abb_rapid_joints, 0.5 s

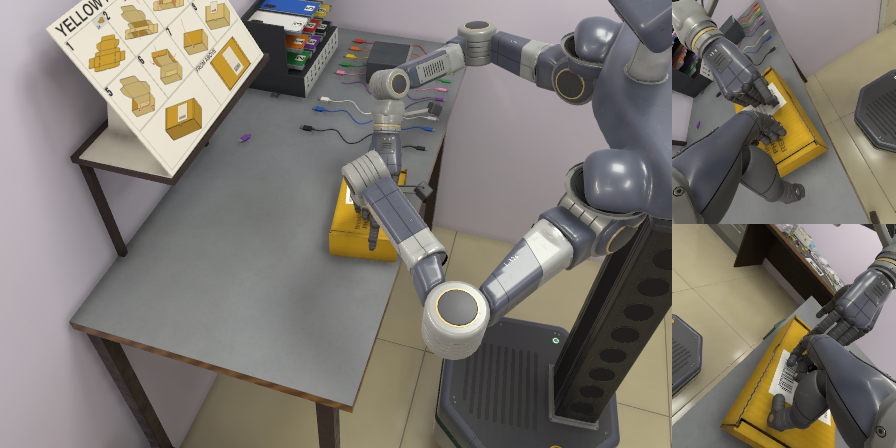R joints 36 79 -87 88 108 -67 -52, 447 -36 64, 0 4 -100, -14 99 4, 28, tips 17 17 107, 16 76 108, 6 44 74, -10 40 66, -22 39 59. L joints 44 83 -83 94 100 -75 -38, 454 112 89, 0 16 -99, -7 99 16, 75, tips 15 -2 124, 21 -92 125, 4 -91 125, -12 -92 121, -28 -94 108. Torso joints 538. Base. Camera 319 954 1005, 17 -67 -73, -97 -23 -2
T_ROB_R: MoveAbsJ [35.9,78.7,-86.6,88.2,108.2,-66.7,-52.0], vmax, fine, tool0;
T_ROB_R: g_MoveTo 27.6;
T_ROB_R: Set_thumb [16.6,16.9,106.7];
T_ROB_R: Set_index [16.4,75.5,107.9];
T_ROB_R: Set_middle [6.0,43.5,74.1];
T_ROB_R: Set_ring [-10.1,40.3,65.9];
T_ROB_R: Set_little [-21.6,38.7,59.5];
T_ROB_L: MoveAbsJ [44.3,83.2,-82.9,94.4,100.0,-74.5,-38.1], vmax, fine, tool0;
T_ROB_L: g_MoveTo 75.0;
T_ROB_L: Set_thumb [14.6,-1.7,124.3];
T_ROB_L: Set_index [21.3,-92.0,125.3];
T_ROB_L: Set_middle [4.1,-91.5,125.1];
T_ROB_L: Set_ring [-12.2,-92.3,121.3];
T_ROB_L: Set_little [-27.8,-93.7,107.6];
Set_torso [538.0];
Set_base [0.0,0.0,0.0];

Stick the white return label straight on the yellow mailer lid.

T_ROB_R: MoveAbsJ [33.5,65.6,-72.0,88.1,94.2,-79.8,-49.7], vmax, fine, tool0;
T_ROB_R: g_MoveTo 33.8;
T_ROB_R: Set_thumb [12.6,10.9,116.7];
T_ROB_R: Set_index [15.4,82.5,115.9];
T_ROB_R: Set_middle [6.3,43.6,74.3];
T_ROB_R: Set_ring [-10.2,40.3,65.6];
T_ROB_R: Set_little [-21.3,38.7,59.5];
T_ROB_L: MoveAbsJ [43.7,83.4,-83.5,93.8,100.0,-75.2,-38.0], vmax, fine, tool0;
T_ROB_L: g_MoveTo 78.1;
T_ROB_L: Set_thumb [14.7,-1.8,124.9];
T_ROB_L: Set_index [20.7,-92.9,125.2];
T_ROB_L: Set_middle [5.0,-98.5,126.1];
T_ROB_L: Set_ring [-12.2,-92.4,121.3];
T_ROB_L: Set_little [-27.9,-94.1,107.4];
Set_torso [536.6];
Set_base [0.1,0.2,0.0];
